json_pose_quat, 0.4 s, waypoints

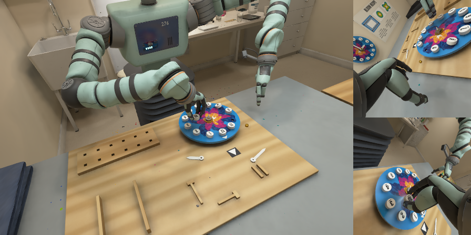R 473 -22 92, -1 -1 -100, -35 94 -1, 16, tips 13 25 104, 18 53 105, 3 54 105. L 480 237 79, 0 0 -100, -77 64 0, 48, tips 13 2 103, 12 -80 105, 5 -37 62. Base. Camera 915 -239 480, -74 25 -62, 40 91 -10
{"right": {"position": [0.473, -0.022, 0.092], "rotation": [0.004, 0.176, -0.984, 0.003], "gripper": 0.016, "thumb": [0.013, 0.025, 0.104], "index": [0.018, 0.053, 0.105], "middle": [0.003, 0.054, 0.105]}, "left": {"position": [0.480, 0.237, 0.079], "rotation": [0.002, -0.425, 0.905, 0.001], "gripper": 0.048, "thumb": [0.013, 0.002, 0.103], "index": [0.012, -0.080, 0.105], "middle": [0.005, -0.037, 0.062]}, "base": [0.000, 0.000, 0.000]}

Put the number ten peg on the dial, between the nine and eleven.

{"right": {"position": [0.495, 0.084, 0.088], "rotation": [0.002, 0.175, -0.985, -0.001], "gripper": 0.002, "thumb": [0.014, 0.039, 0.099], "index": [0.018, 0.046, 0.103], "middle": [0.004, 0.048, 0.103]}, "left": {"thumb": [0.013, 0.002, 0.104], "index": [0.013, -0.080, 0.105], "middle": [0.005, -0.036, 0.062]}}
